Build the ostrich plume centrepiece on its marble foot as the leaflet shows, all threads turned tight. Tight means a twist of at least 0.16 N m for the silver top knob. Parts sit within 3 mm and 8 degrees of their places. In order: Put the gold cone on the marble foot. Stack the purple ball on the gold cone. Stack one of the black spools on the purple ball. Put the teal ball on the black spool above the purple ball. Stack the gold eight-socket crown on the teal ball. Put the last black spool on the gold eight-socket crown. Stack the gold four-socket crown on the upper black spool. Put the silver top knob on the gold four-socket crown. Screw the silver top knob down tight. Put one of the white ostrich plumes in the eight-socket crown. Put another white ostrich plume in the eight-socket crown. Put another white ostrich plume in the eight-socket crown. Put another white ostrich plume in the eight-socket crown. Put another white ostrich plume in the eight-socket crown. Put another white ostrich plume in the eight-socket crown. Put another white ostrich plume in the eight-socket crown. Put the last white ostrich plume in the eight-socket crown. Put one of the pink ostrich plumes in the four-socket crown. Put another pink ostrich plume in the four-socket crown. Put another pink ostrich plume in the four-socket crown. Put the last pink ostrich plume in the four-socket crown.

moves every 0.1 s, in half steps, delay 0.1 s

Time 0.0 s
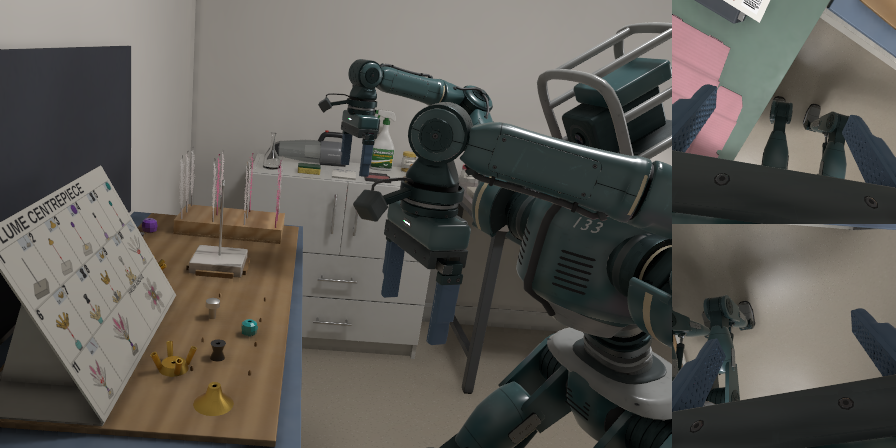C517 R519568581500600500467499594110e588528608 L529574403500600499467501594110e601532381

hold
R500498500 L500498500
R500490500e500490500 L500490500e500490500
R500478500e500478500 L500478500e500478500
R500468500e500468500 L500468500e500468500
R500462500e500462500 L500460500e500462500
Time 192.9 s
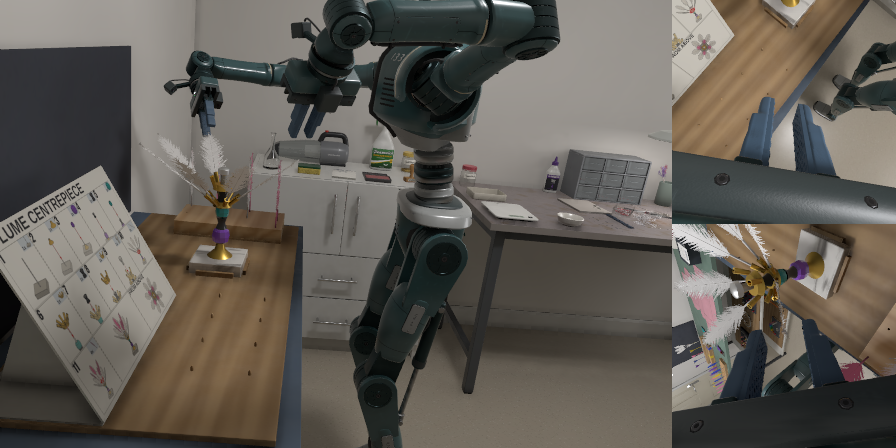C517 R426560616527569433461572558032e478526685 L489538489474582550588499547018e574486485

R464486597514460551500
R466504593515458550500
R468520585517454545500
R470530578518452544500
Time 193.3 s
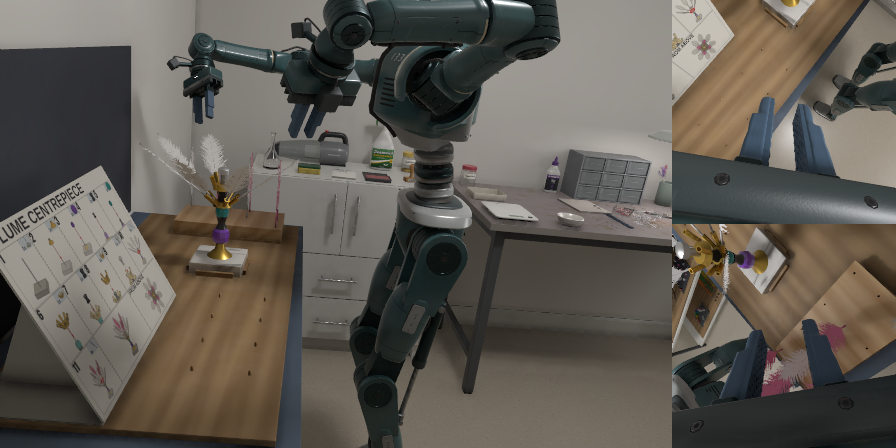C517 R418559639516585450419540542032e479518692 L489538489474582550588499547018e574486485

R470542569521452541500
R471552562522450540500
R470560552524450535500
R473564544522454531500e500508503
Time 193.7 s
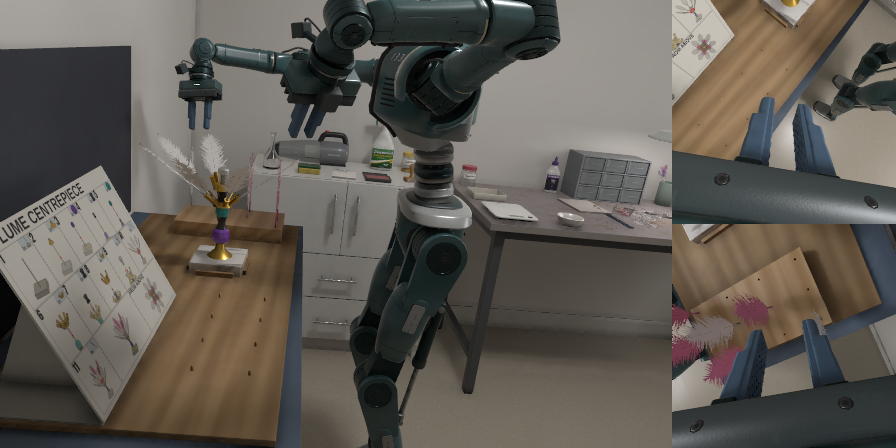C517 R411569653504595469401509512032e480520694 L489538489474582550588499547018e574486485

R480554525515470518500
R490534510507488507500
R497516500
hold
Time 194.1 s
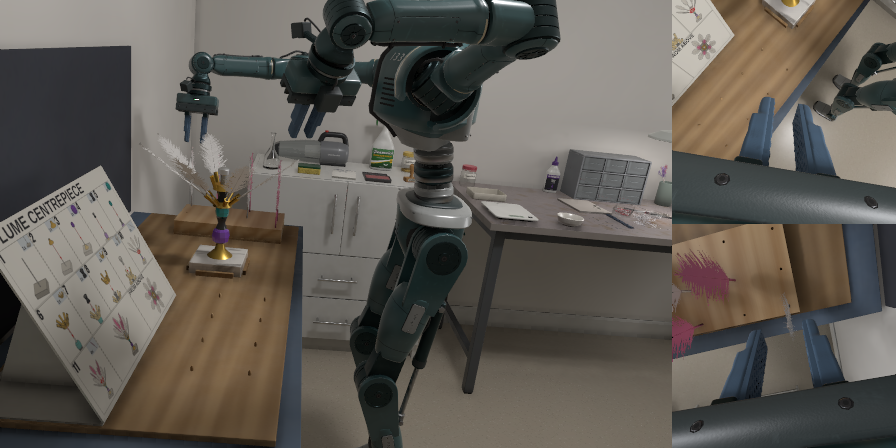C517 R409577657500597476400500498032e480521693 L489538489474583550588499547018e574485485

hold
R501514499
R501528499
R501544496
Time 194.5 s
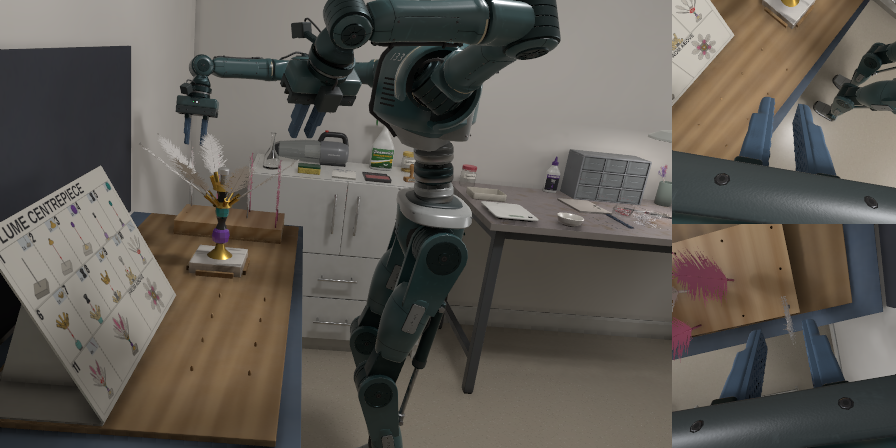C517 R409580657500597476400500499032e480522693 L489538489474582550588499547018e574485485

R499554493
R499558493
R500552494
R500538497
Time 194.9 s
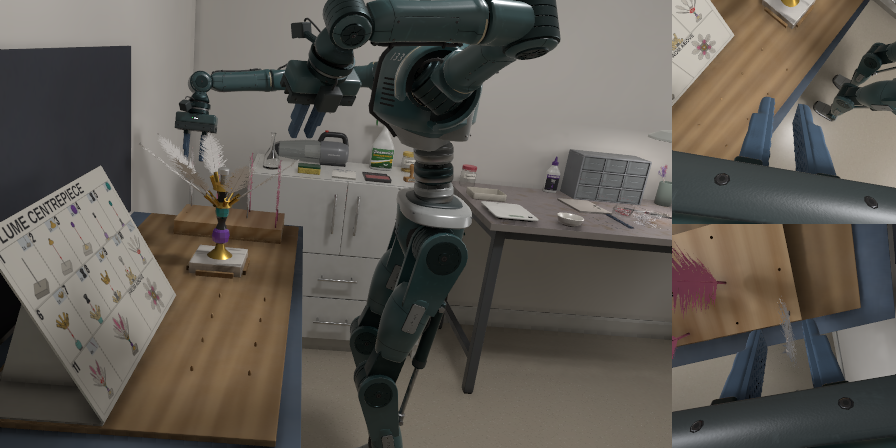C517 R409592655500597476400500499032e480529690 L489538489474582550588499547018e574485485

R499526499
R499512499
hold
hold
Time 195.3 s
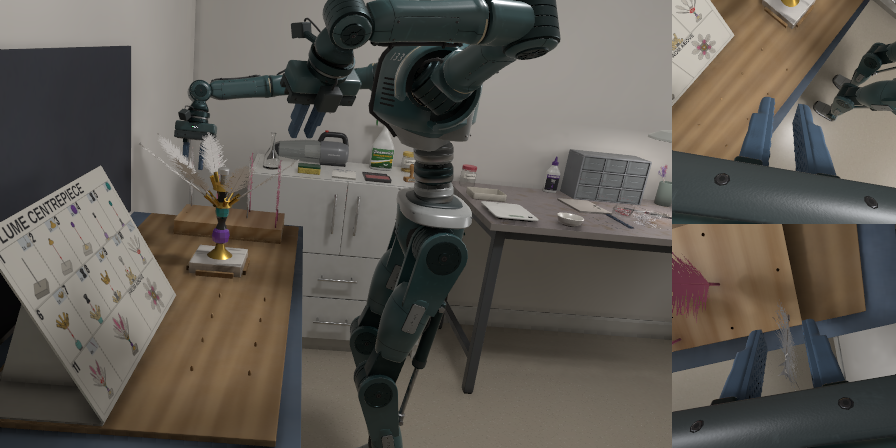C517 R409596655500597476400500499032e480531689 L489538489474582550588499547018e574485485

R501500501500500500468
hold
R500500500
hold
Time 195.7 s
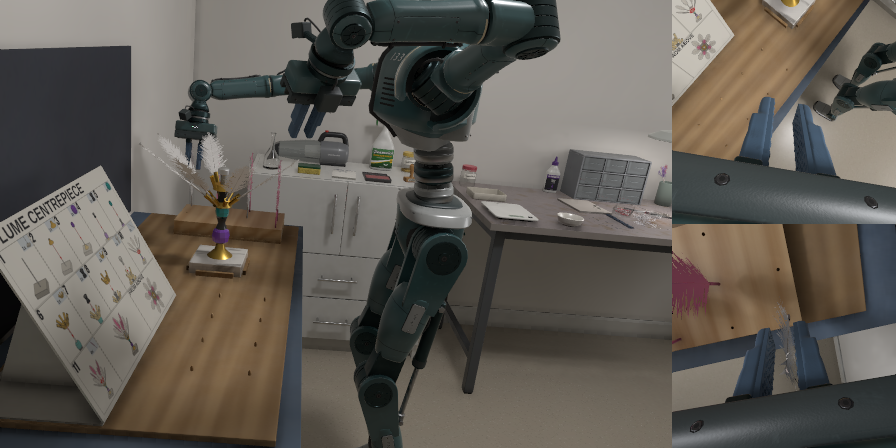C517 R409596655500597476400500499009e480531689 L489538489474582550588499547018e574485485

hold
hold
hold
hold
R501484501
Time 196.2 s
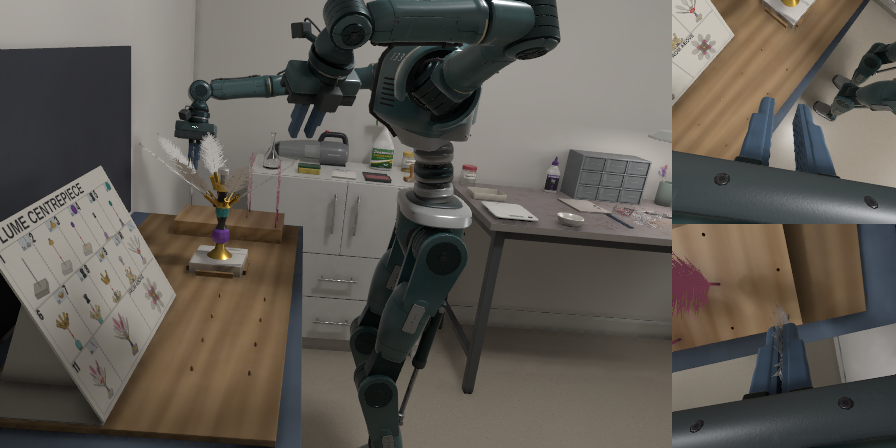C517 R409596655500597476400500499001e480531689 L489538489474582550588499547018e574485485

R501468501
R501452501
R501442501
R501438499e500464514
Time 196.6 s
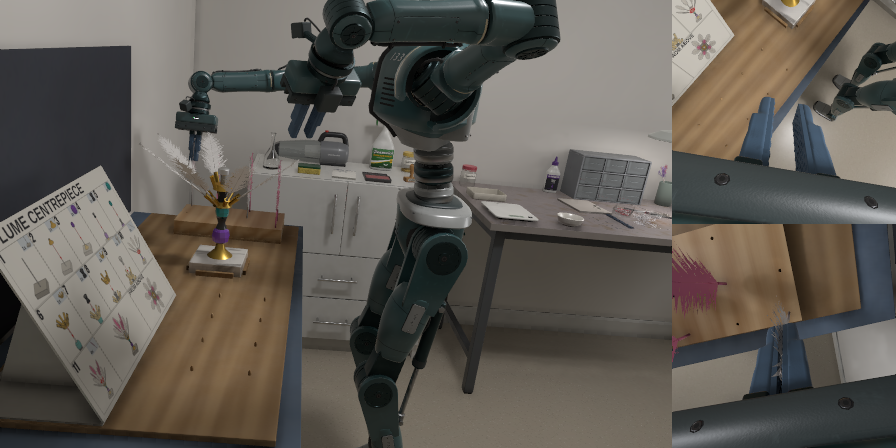C517 R409586655500597476400500499001e480527692 L489538489474582550588499547018e574485485

R503434497500500503500
R510418487494496511500
R520404472490490521500
R541414456490486527500
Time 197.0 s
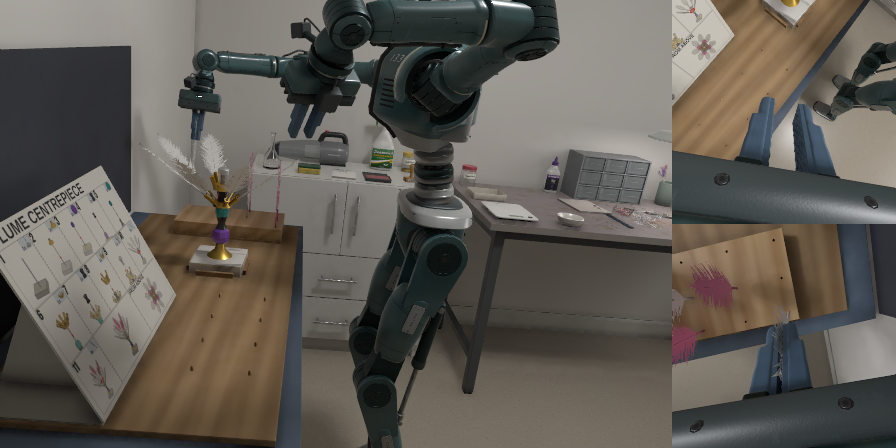C517 R410571653494596474400493497001e481521697 L488538489474582550588499547018e574486485

R560436444489486528500
R574456435489486528500e535488561
R585472430490486527500
R591486427491486525500
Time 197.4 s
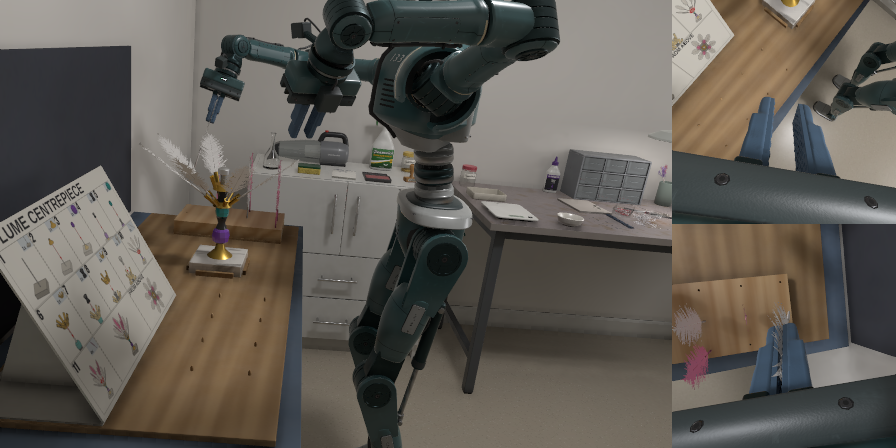C517 R424558641476591466405471488001e488516711 L489538489474582550588499547018e574486485

R592494428493488527500
R592500428494488525500
R592506428494488523500
R591510427494490523500
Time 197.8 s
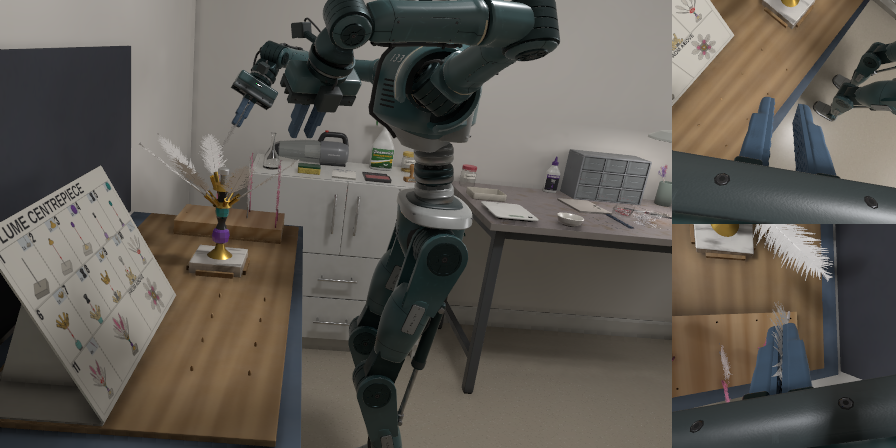C517 R445557623460582458416450481001e492518717 L489538489474582550588499547018e574486485

R588512427496492524500
R587514425497492523500
R585516424497492523500
R582516421497492523500
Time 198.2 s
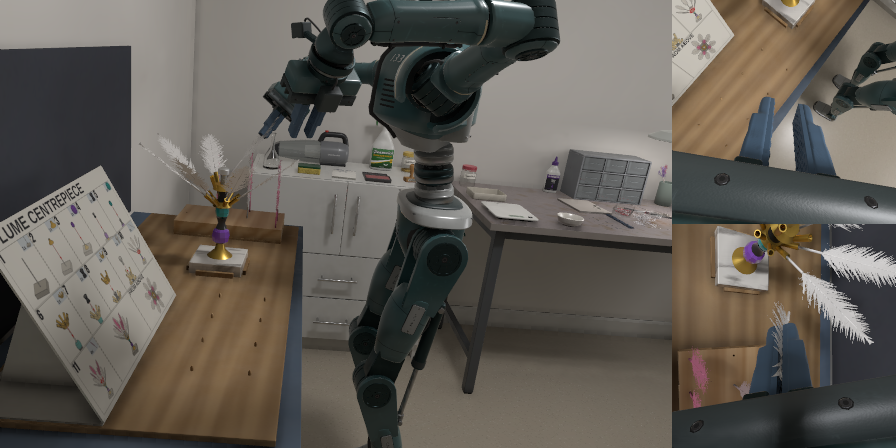C517 R462560609450574454426437478001e488521711 L489538489474583550588499547018e574486485

R577516418497494523500
R564516423497494523500
R551514432498494521500e478522398
R530514451499496516500
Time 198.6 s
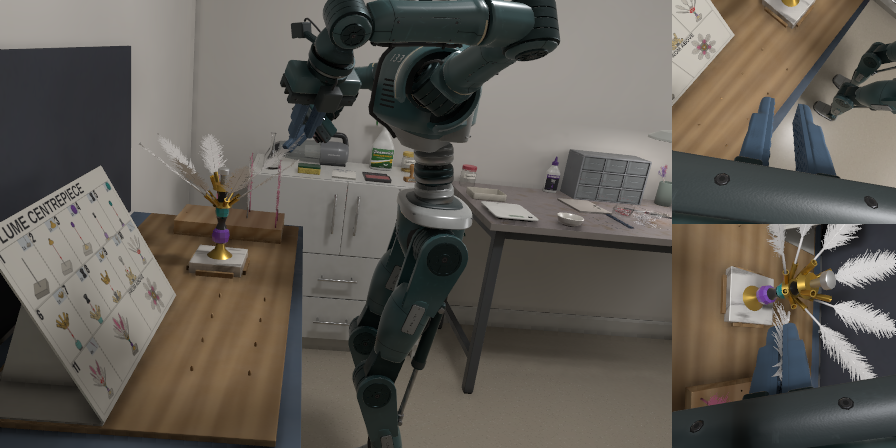C517 R479564590440562450440423476001e479530685 L489538489474583550588499547018e574486485

R511512469
R501508487500500503500
hold
hold
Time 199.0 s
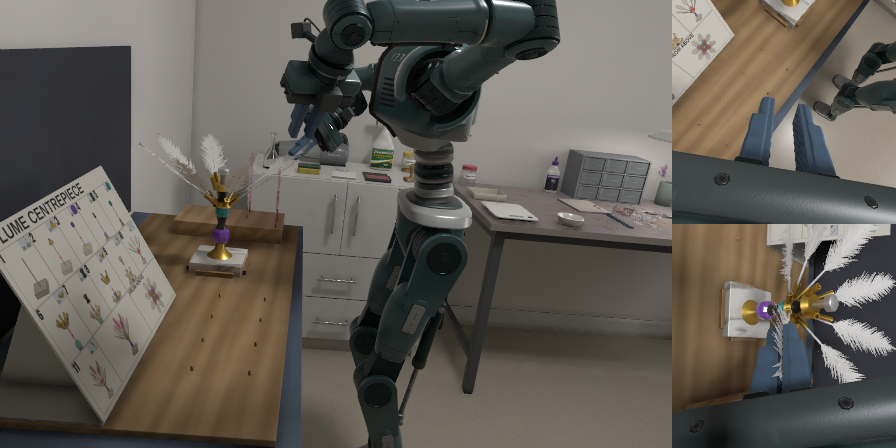C517 R480565586438560449444421476001e478532679 L489538489474582550588499547018e574486485

R500500500
hold
R499502499
R497504497503502500500
R496506496
R493506496
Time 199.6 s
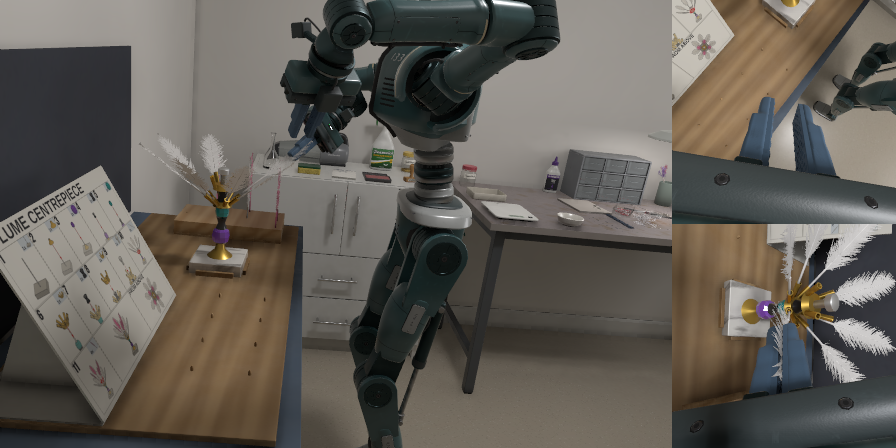C517 R480566585437560451443421476001e478532678 L489538489474582550588499547018e574486485

R492508497
R492508497
R492508497
R492508497
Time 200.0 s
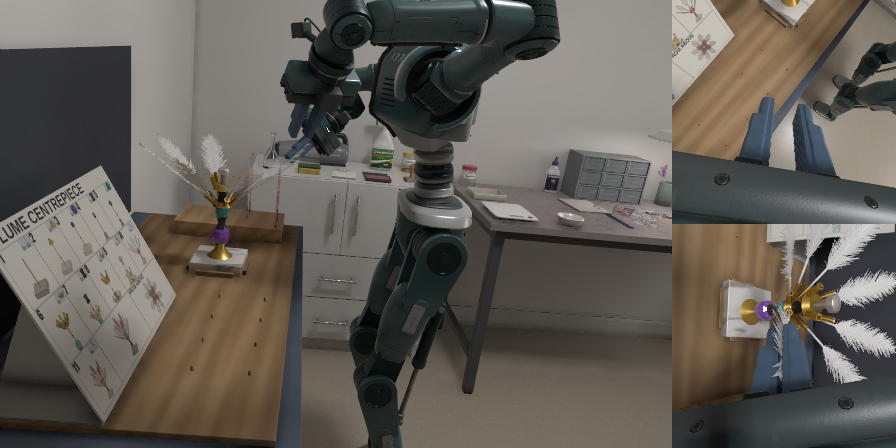C517 R478568584437560451443421476001e478532678 L489538489474582550588499547018e574486485

R492506497
R493506496
R493508496
R492508497
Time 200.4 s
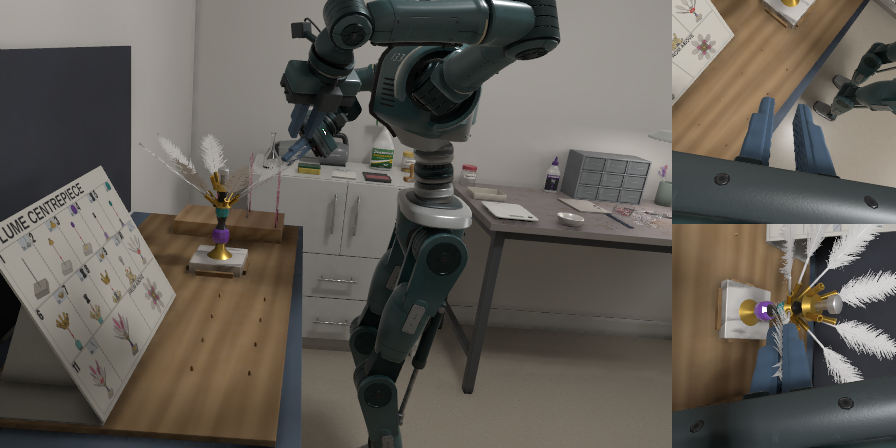C517 R476569584437560451443421476001e478533678 L489538489474582550588499547018e574486485

R492506497
R493506499
R494506497
hold
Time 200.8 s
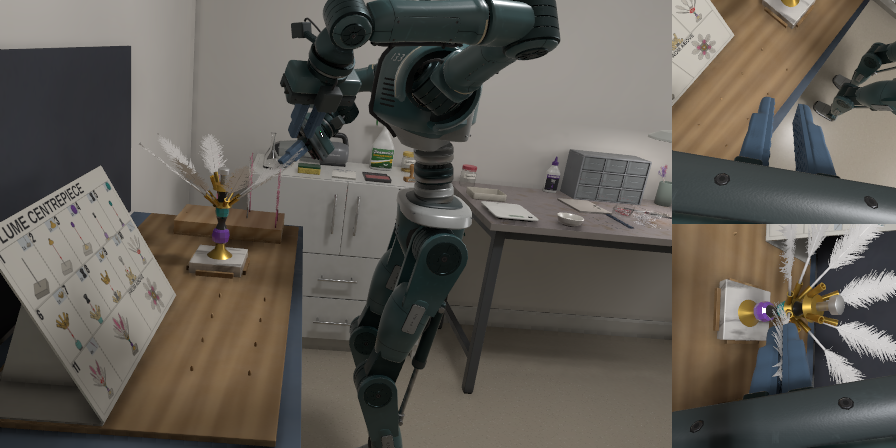C517 R475571583437560451443421476001e478534679 L489538489474582550588499547018e574486485

R500500500
hold
hold
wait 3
R500500500500500500517
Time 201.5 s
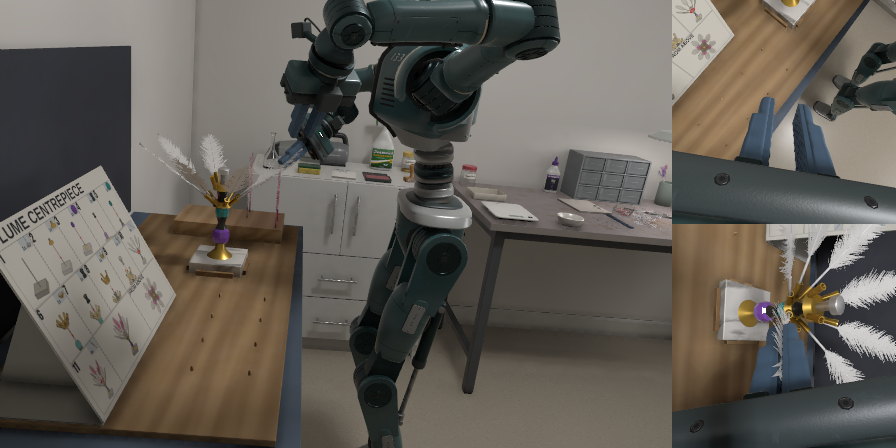C517 R475571583437560451443421476001e478534679 L489538489474582550588499547018e574486485

hold
hold
hold
hold
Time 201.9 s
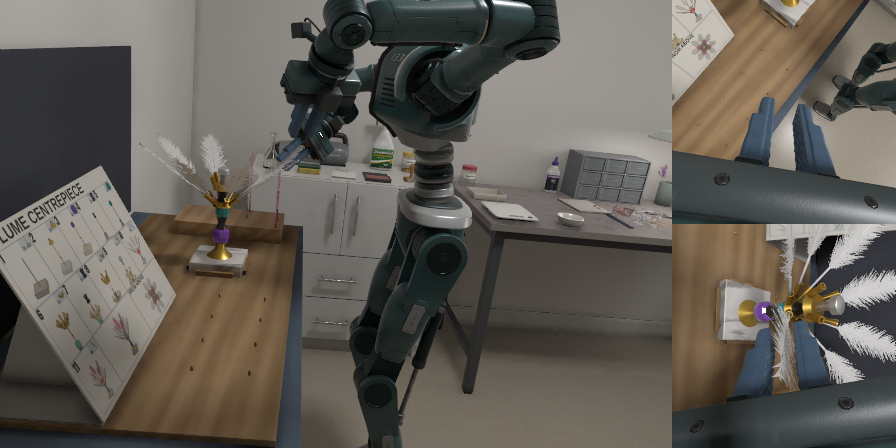C517 R475571583437560451443421476018e478534679 L489538489474582550588499547018e574486485

hold
R493502510
R484504527500500497514
R469506554504506484500
R454506579510512470500
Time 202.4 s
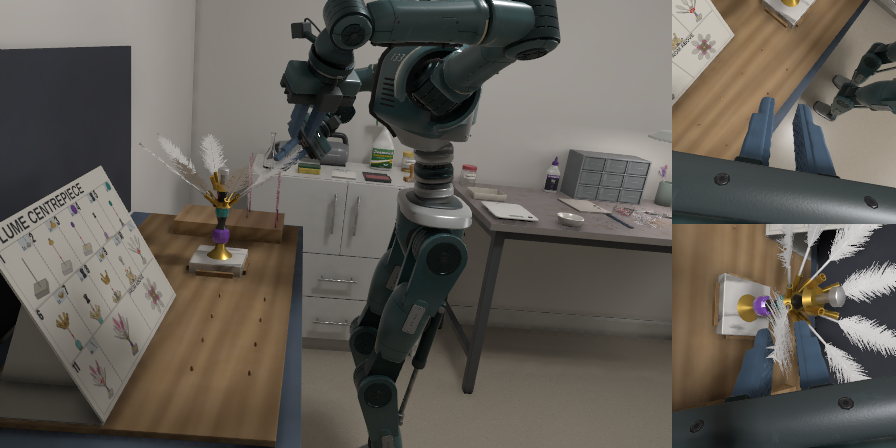C517 R471571589440564452439424476029e479532686 L489538489474582550588499547018e574486485

R451504596514516458500
R454498602517520452500
R456496603520522452500
R457500604523524452500
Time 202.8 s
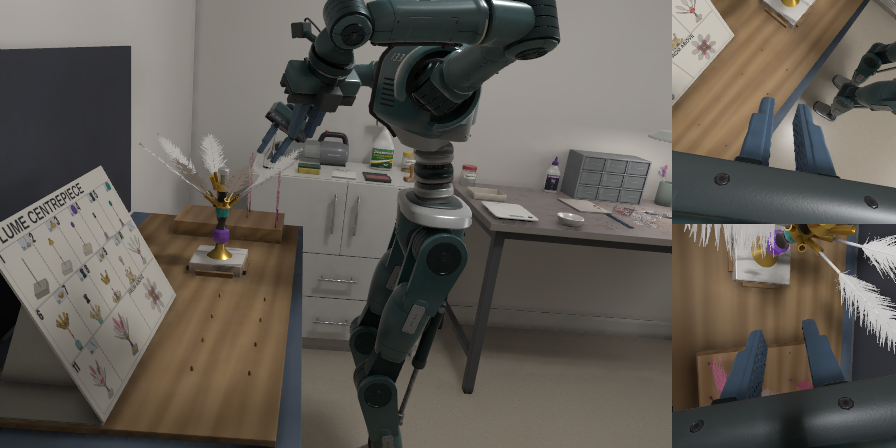C517 R461571611459586469415452479032e484523703 L489538489474582550588499547018e574486485

R460506604524526453500
R463510604527526453500e510474521
R468520593527526456500
R476528578526524461500
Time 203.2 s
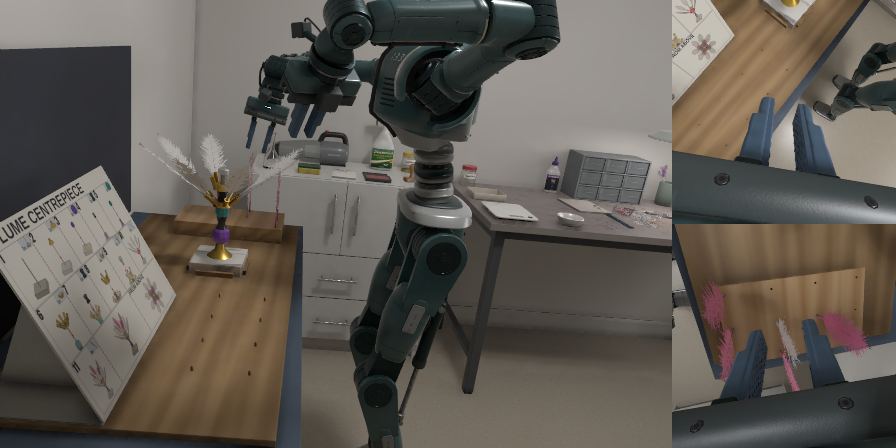C517 R453573631484598489402483489032e486518708 L489538489474582550588499547018e574486485

R486532548519516476500
R493526521509506492500
R499516507503502497500
hold
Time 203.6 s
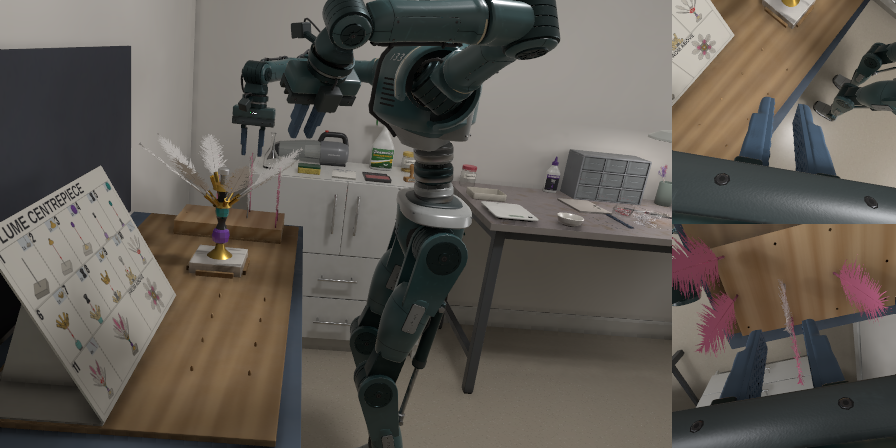C517 R451579640500600500400500498032e486520707 L489538489474582550588499547018e574485485

hold
hold
R500516500
R500534500
R500550500
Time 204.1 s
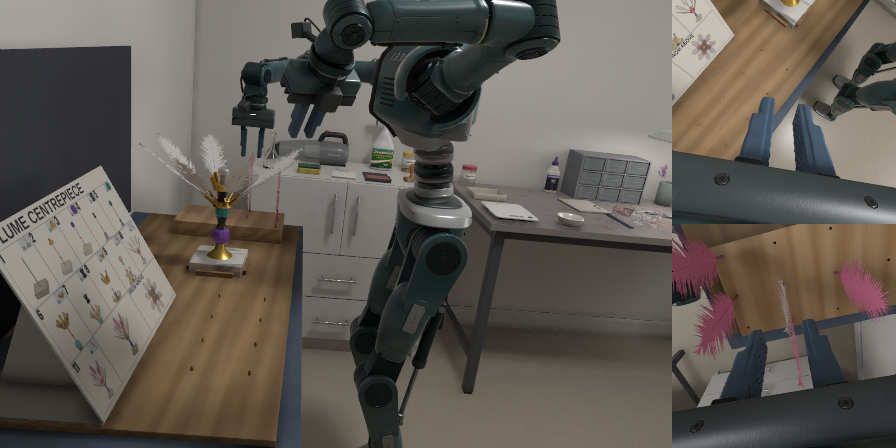C517 R451582640500600500400500499032e486521706 L489538489474582550588499547018e574485485

R499558499
R500560500
R500554500e499518493
R500540500
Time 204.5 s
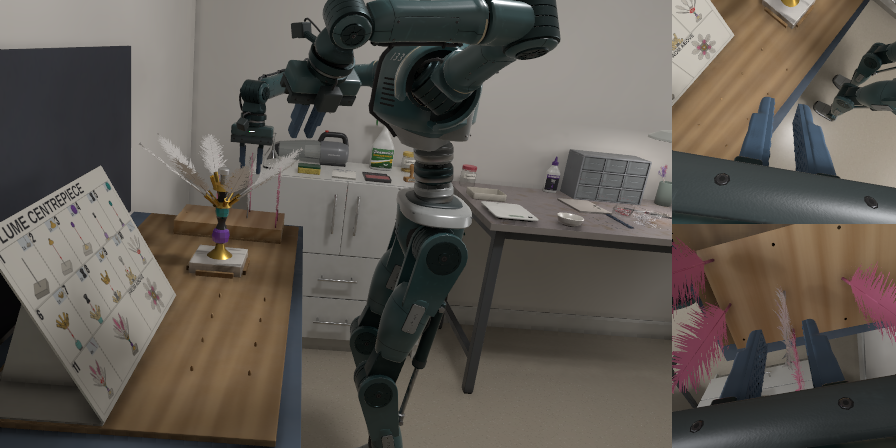C517 R451592640500600500400500499032e486526706 L489538489474582550588499547018e574485485

R500524500
R500512500
hold
hold
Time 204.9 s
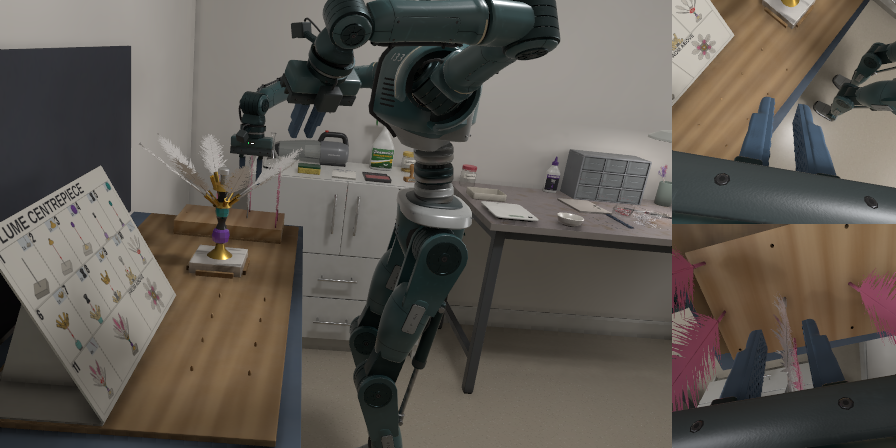C517 R451599640500600500400500499032e486528705 L489538489474582550588499547018e574486485

R500500500500500500468
hold
hold
hold
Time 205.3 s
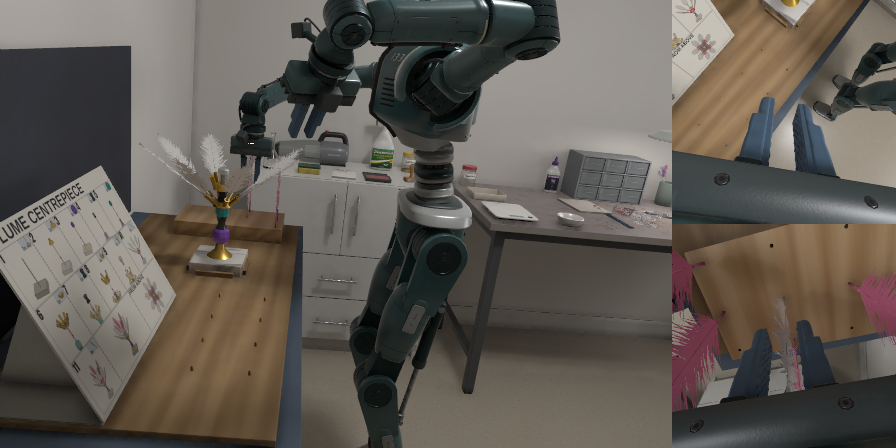C517 R451599640500600500400500499014e486528705 L489538489474583550588499547018e574486485

hold
hold
hold
hold
R500488500
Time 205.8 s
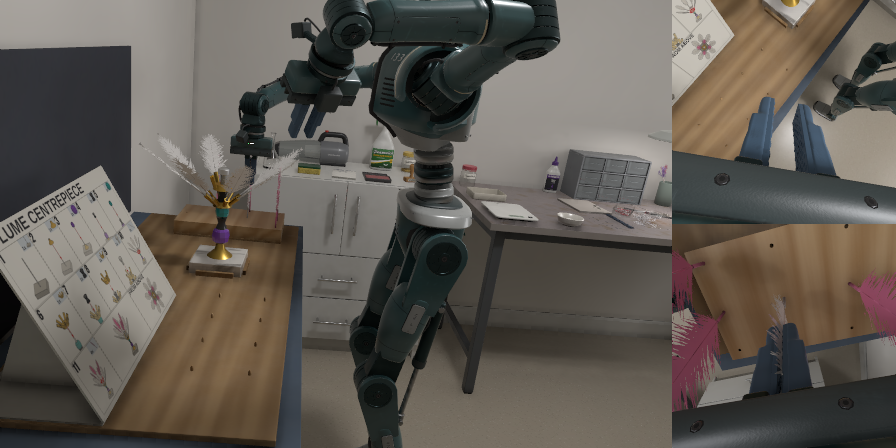C517 R451599640500600500400500499001e486528705 L489538489474582550588499547018e574486485

R501474499
R501458499
R500446497497498500500
R501434490487482504500
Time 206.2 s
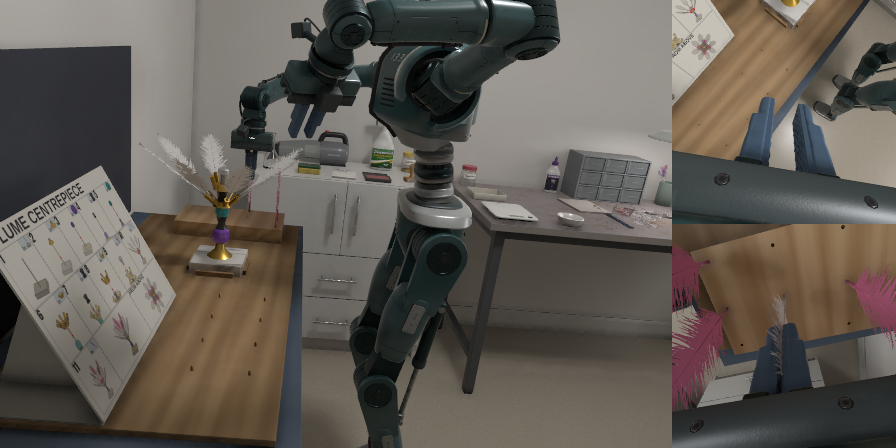C517 R451593640500600500400500499001e485526705 L489538489474583550588499547018e574486485

R506428477476466513500
R511438469470456518500
R514448460469452522500
R516456453469452525500e521498530
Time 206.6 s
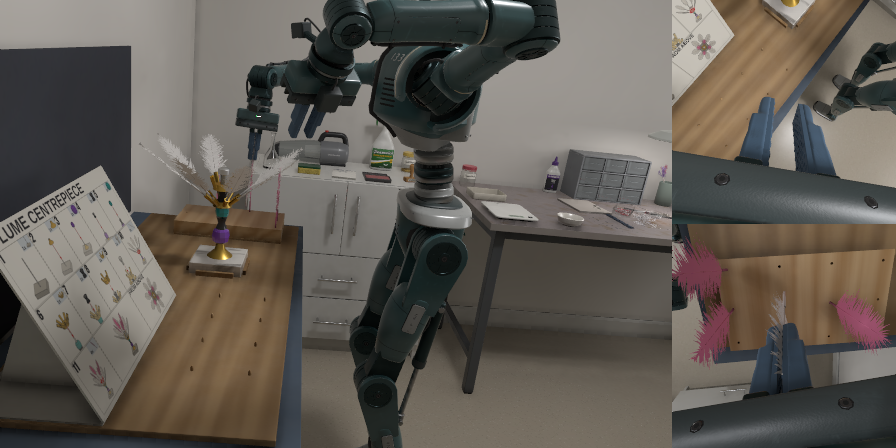C517 R452578635492598481405487473001e490522713 L489538489474582550588499547018e574486485

R516462451470452530500e518498524
R516466451473454532500e517510520
R516470451473454535500e518514521
R514478446473456538500
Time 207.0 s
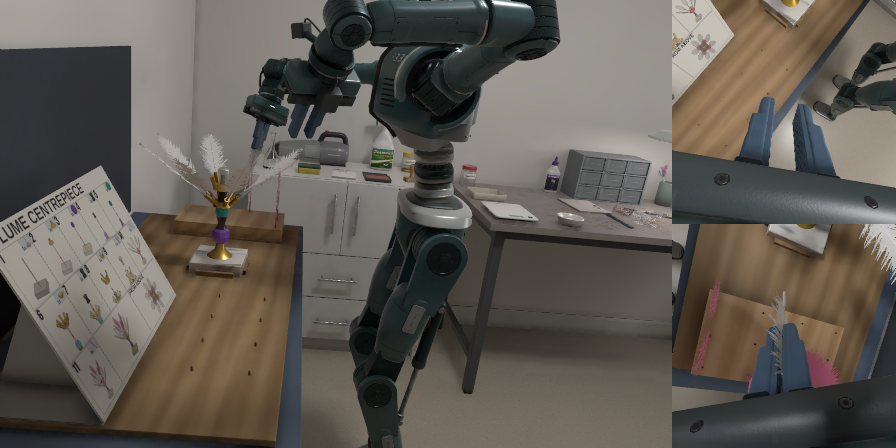C517 R456570624481588456426458448001e494523718 L489538489474582550588499547018e574486485

R512484443474460542500
R509490441476462544500
R506494443479466544500
R502502453484476532500
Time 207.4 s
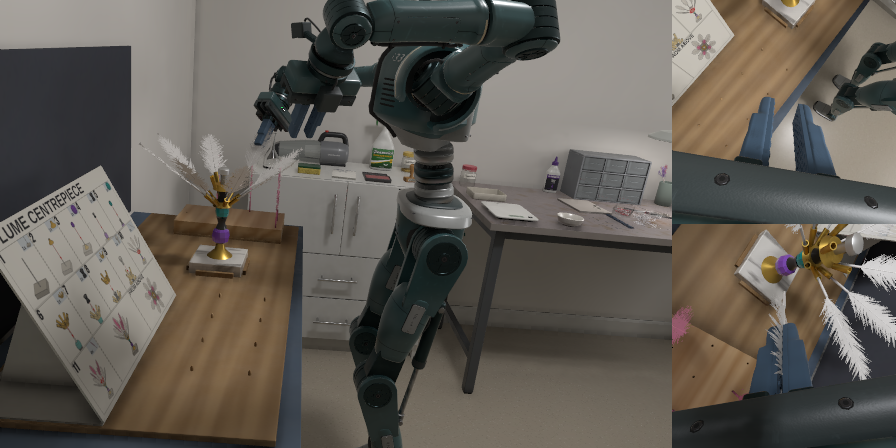C517 R458566612472571435462430440001e495529719 L489538489474582550588499547018e574486485

R499506467491488517500
R497506483496494507500
hold
hold
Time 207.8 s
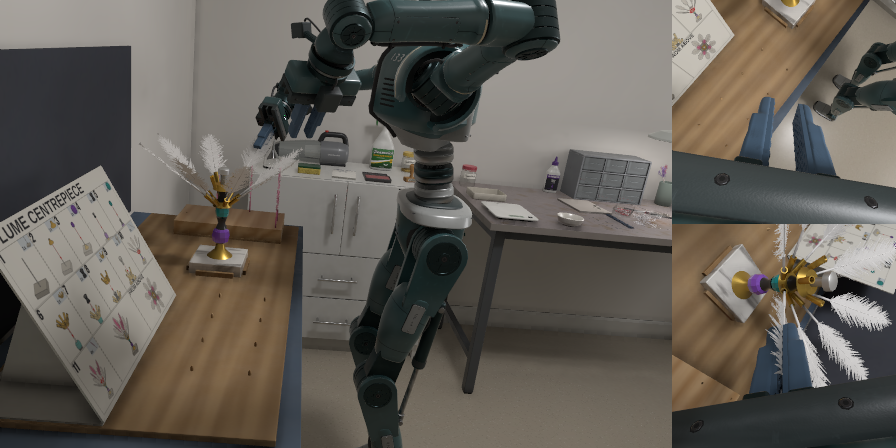C517 R458567606470563428477422441001e495532717 L489538489474582550588499547018e574486485

hold
hold
R499502499
R497506494
R496508493
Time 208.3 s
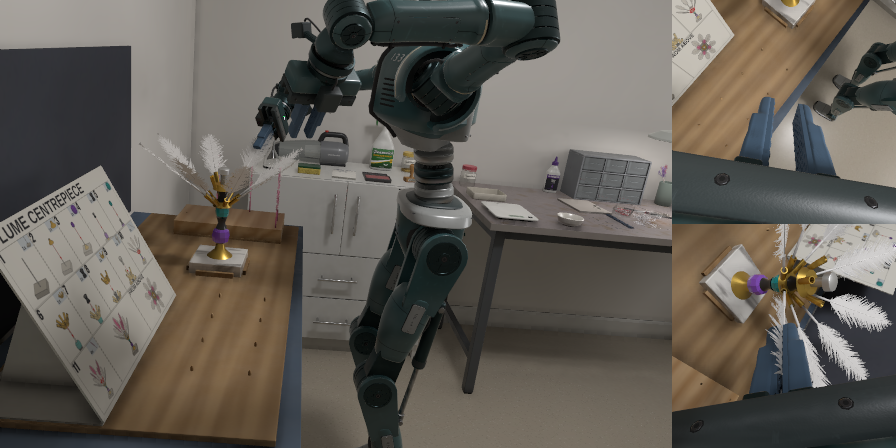C517 R457568606470563428477422442001e494532717 L489538489474582550588499547018e574486485

R496508493
R497508492
R497506492
R496506493
